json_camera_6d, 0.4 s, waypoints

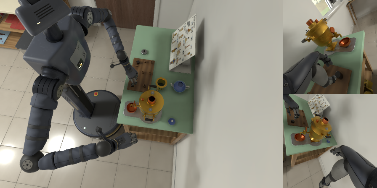R -98 271 1021, -1 40 92, 85 -48 22, 96, tips 15 -12 123, 21 106 124, 4 106 125, -13 107 122, -28 104 102. L -74 -100 1385, 11 55 83, -58 -65 50, 38, tips 14 -20 124, 24 -73 125, 7 -74 125, -9 -40 65, -21 -39 59. Base. Camera 1313, 1 -40 -92
{"right": {"position": [-0.098, 0.271, 1.021], "rotation": [-0.524, -0.782, 0.337, 0.852, -0.475, 0.220], "gripper": 0.096, "thumb": [0.015, -0.012, 0.123], "index": [0.021, 0.106, 0.124], "middle": [0.004, 0.106, 0.125], "ring": [-0.013, 0.107, 0.122], "little": [-0.028, 0.104, 0.102]}, "left": {"position": [-0.074, -0.100, 1.385], "rotation": [-0.808, 0.534, -0.248, -0.579, -0.646, 0.498], "gripper": 0.038, "thumb": [0.014, -0.020, 0.124], "index": [0.024, -0.073, 0.125], "middle": [0.007, -0.074, 0.125], "ring": [-0.009, -0.040, 0.065], "little": [-0.021, -0.039, 0.059]}, "base": [0.000, 0.000, 0.000]}

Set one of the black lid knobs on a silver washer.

{"right": {"position": [-0.098, 0.271, 1.021], "rotation": [-0.524, -0.782, 0.337, 0.852, -0.476, 0.220], "gripper": 0.096, "thumb": [0.015, -0.012, 0.123], "index": [0.021, 0.106, 0.124], "middle": [0.004, 0.106, 0.125], "ring": [-0.013, 0.107, 0.122], "little": [-0.028, 0.104, 0.102]}, "left": {"position": [-0.074, -0.079, 1.433], "rotation": [-0.801, 0.542, -0.254, -0.588, -0.634, 0.503], "gripper": 0.038, "thumb": [0.015, -0.020, 0.124], "index": [0.023, -0.073, 0.125], "middle": [0.007, -0.074, 0.125], "ring": [-0.009, -0.040, 0.065], "little": [-0.020, -0.039, 0.059]}, "base": [0.000, 0.000, 0.000]}
